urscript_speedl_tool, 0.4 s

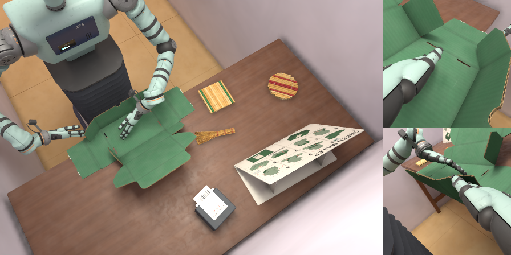R -477 1220 508, 27 40 87, 93 14 -35, 24, tips 46 87 63, 22 120 82, 3 128 86. L -268 1240 538, -74 61 28, 10 -31 94, 24, tips 47 -88 62, 22 -120 82, 7 -129 85. Base. Camera 2051, 3 93 37, 100 -3 0

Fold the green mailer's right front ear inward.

speedl(in_tool([0.012, 0.134, 0.016, 0.60, -0.23, -0.43]), a=5) # right
rq_move(176) # right
set_thumb([0.000, 0.000, 0.000]) # right
set_index([0.000, 0.000, 0.000]) # right
set_middle([0.000, 0.000, 0.000]) # right
speedl(in_tool([-0.002, -0.001, 0.001, 0.00, 0.00, 0.00]), a=5) # left
rq_move(226) # left
set_thumb([0.000, 0.000, 0.000]) # left
set_index([0.000, 0.000, 0.000]) # left
set_middle([0.000, 0.000, 0.000]) # left
set_base([0.000, 0.000, 0.000])
